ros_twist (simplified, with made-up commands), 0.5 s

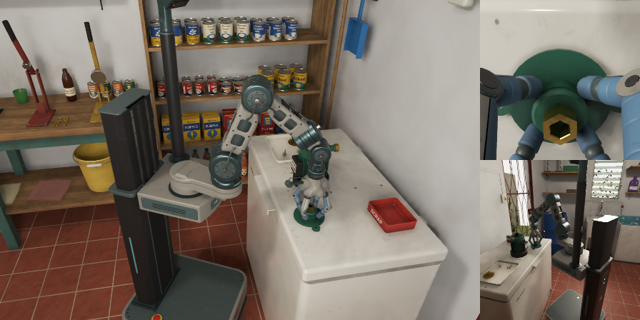R 522 57 32, -1 0 -100, 28 96 0, 53, tips 0 -37 157, 36 0 157, 0 35 158, -35 0 158. Base. Camera 589 -1018 927, -25 80 -54, 95 31 1

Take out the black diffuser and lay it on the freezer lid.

twist: {linear: {x: -0.001, y: 0.005, z: 0.073}, angular: {x: 0.01, y: -0.03, z: 0.00}}
gripper: {position: 0.065}
thumb: {thumb_x: 0.000, thumb_y: -0.007, thumb_z: 0.000}
index: {index_x: 0.008, index_y: 0.000, index_z: 0.000}
middle: {middle_x: 0.000, middle_y: 0.013, middle_z: 0.000}
ring: {ring_x: -0.010, ring_y: 0.000, ring_z: 0.000}
cmd_vel: {linear: {x: 0.000, y: 0.000}, angular: {z: 0.000}}
